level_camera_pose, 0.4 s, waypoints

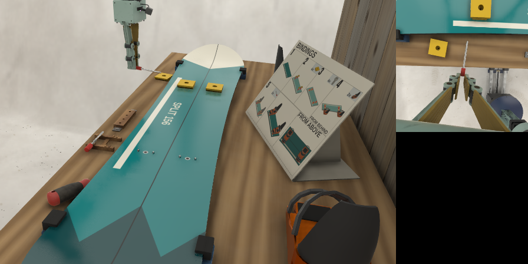R -231 434 1418, 4 100 -3, -28 -2 -96, 12. Base. Camera 483, 3 46 89, 100 -7 0
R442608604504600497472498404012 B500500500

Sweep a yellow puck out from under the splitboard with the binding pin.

R449609632505600499475500403000 B500499500
